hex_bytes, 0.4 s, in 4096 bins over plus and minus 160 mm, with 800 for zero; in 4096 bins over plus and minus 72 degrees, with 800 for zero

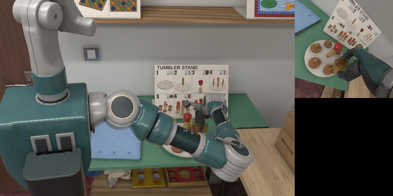R 268 797 966, 2 100 -2, 1 2 100, 40, tips 15 18 124, 24 73 125, 6 72 125, -10 43 56, -22 42 51. Base. Camera 1867, 2 56 83, 100 -4 0

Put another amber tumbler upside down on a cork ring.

81A806A3F7F27C5800BE7800800800800800800800800800800800800800800800800800800
